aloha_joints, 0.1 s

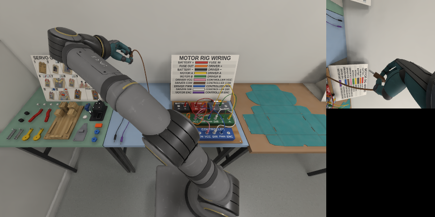R joints -70 30 -25 52 -52 88 21, 456 267 435, 21 -75 -63, 98 17 12, 0, tips 16 32 90, 15 51 91, 5 38 52. Torso joints 556. Base. Head 0 52. Camera 14 160 701, 62 0 -79, 0 -100 0
[-1.218, 0.529, -0.428, 0.916, -0.903, 1.544, 0.363, 0.00, 0.016, 0.032, 0.090, 0.015, 0.051, 0.091, 0.005, 0.038, 0.052, 0.556, 0.000, 0.000, 0.000, -0.001, 0.907]

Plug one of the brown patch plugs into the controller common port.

[-1.130, 0.614, -0.420, 0.830, -0.869, 1.471, 0.331, 0.00, 0.018, 0.048, 0.081, 0.019, 0.036, 0.082, 0.005, 0.038, 0.052, 0.556, 0.000, 0.000, 0.000, -0.001, 0.907]
